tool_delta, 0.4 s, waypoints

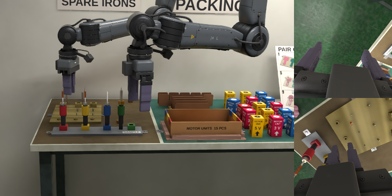R -281 402 1512, 0 100 0, 21 0 98, 22. L -14 322 1113, 0 100 0, -33 0 94, 94. Base. Camera 528, 1 27 96, 100 -3 0

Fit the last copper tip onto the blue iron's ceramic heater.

R537534559500500516500 L500500500
